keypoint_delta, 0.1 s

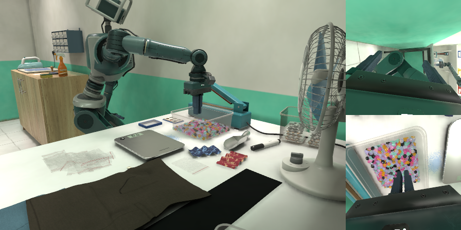R 96 260 973, 0 100 0, -75 0 -67, 7. L -381 591 1833, 90 18 -40, 0 -91 -41, 110. Base. Camera 1103, 0 27 96, 100 1 0

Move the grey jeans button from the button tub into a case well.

R501537500503501502497501496 L500500500
